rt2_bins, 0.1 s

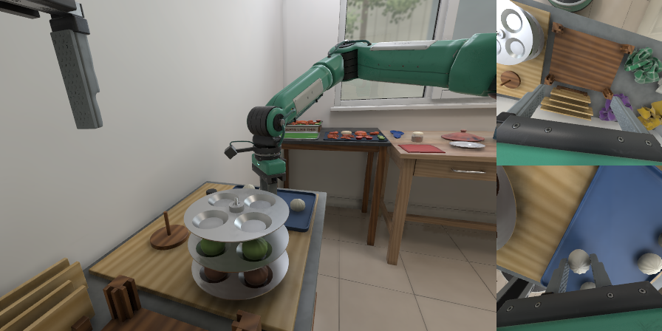R 560 -239 885, 0 1 -100, 56 -83 -1, 36. L 639 205 1152, 0 0 -100, 0 100 0, 110. Base. Camera 449 302 1164, 27 -91 -31, -96 -27 -5

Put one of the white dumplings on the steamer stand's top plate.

0 128 128 133 127 129 129 174 128 128 128 128 128 128 0 128 128 128
